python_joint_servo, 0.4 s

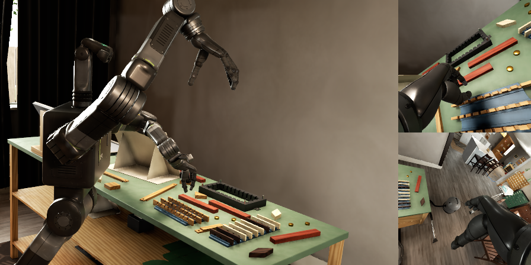R joints 131 42 -68 77 -93 114 -145, 423 -273 1469, 0 0 -100, 100 0 0, 96, tips 15 -12 123, 21 106 124, 4 106 125, -13 107 122, -28 104 102. L joints 68 68 -89 133 33 -99 117, 372 329 962, 7 3 -100, -64 -77 -7, 8, tips 15 -31 125, 15 -63 126, 6 -44 75, -10 -40 66, -22 -39 60. Torso joints 372. Base. Camera 393 -1535 1572, 0 98 -19, 100 1 7
right.servo_j([2.278, 0.740, -1.192, 1.349, -1.620, 1.990, -2.533])
right.gripper.move(0.096)
right.move_thumb(0.015, -0.012, 0.123)
right.move_index(0.021, 0.106, 0.124)
right.move_middle(0.004, 0.106, 0.125)
right.move_ring(-0.013, 0.107, 0.122)
right.move_little(-0.028, 0.104, 0.102)
left.servo_j([1.195, 1.181, -1.561, 2.318, 0.582, -1.728, 2.045])
left.gripper.move(0.008)
left.move_thumb(0.015, -0.031, 0.125)
left.move_index(0.015, -0.063, 0.126)
left.move_middle(0.006, -0.044, 0.075)
left.move_ring(-0.010, -0.040, 0.066)
left.move_little(-0.022, -0.039, 0.060)
torso.move(0.372)
base.move(0.000, 0.000, 0.000)

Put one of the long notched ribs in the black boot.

left.servo_j([1.149, 1.103, -1.599, 2.282, 0.502, -1.708, 2.023])
left.move_index(0.016, -0.063, 0.125)
left.move_middle(0.005, -0.044, 0.074)
left.move_ring(-0.009, -0.040, 0.066)
left.move_little(-0.021, -0.039, 0.060)
